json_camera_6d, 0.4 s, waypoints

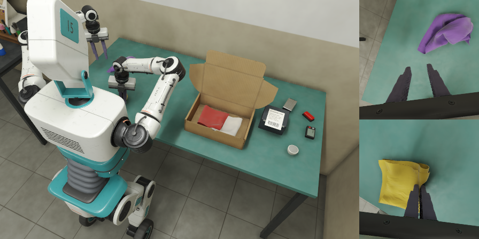R -306 -94 1360, -13 63 77, 99 9 10, 4. L -444 -357 1424, -1 63 77, 98 -14 12, 40. Base. Camera 1018, 1 -63 -77
{"right": {"position": [-0.306, -0.094, 1.360], "rotation": [0.009, -0.774, 0.633, 0.991, 0.091, 0.097], "gripper": 0.004}, "left": {"position": [-0.444, -0.357, 1.424], "rotation": [-0.185, -0.760, 0.623, 0.983, -0.140, 0.122], "gripper": 0.040}, "base": [0.000, 0.000, 0.000]}

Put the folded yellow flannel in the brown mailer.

{"right": {"position": [-0.310, -0.171, 1.266], "rotation": [0.129, -0.766, 0.630, 0.992, 0.104, -0.076], "gripper": 0.006}, "left": {"position": [-0.444, -0.357, 1.425], "rotation": [-0.185, -0.760, 0.623, 0.983, -0.140, 0.122], "gripper": 0.040}, "base": [0.000, 0.000, 0.000]}
